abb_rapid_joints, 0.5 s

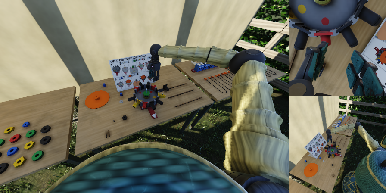R joints 101 35 76 91 98 82 -64, 818 -129 974, 0 0 -100, 88 47 0, 50. Torso joints 646. Base. Head -4 48. Camera 129 -5 1493, 67 -4 -74, -6 -100 0
MoveAbsJ [100.6,35.2,75.9,91.1,98.4,82.0,-64.0], vmax, fine, tool0;
g_MoveTo 50.4;
Set_torso [646.3];
Set_base [0.0,0.0,0.0];
Set_head [-3.6,48.0];

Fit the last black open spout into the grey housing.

MoveAbsJ [99.7,41.9,71.5,91.7,97.1,78.0,-8.3], vmax, fine, tool0;
